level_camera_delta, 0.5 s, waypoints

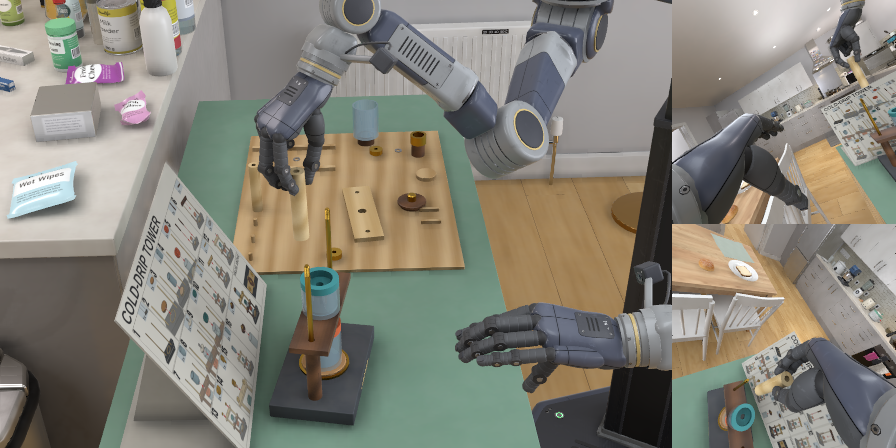R -73 622 1076, 2 100 -2, -79 0 -61, 14, tips 15 32 124, 24 60 126, 6 61 125, -10 42 57, -22 42 52. L 166 724 817, -71 69 12, 70 71 9, 96, tips 15 12 123, 21 -106 124, 4 -106 125, -13 -107 122, -28 -104 102. Base. Camera 1013, -2 54 84, 100 3 0

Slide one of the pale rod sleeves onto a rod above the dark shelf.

R508514467499497500486t501507498i499495498m500498499r500500500l501500500 L500500500 B500500500
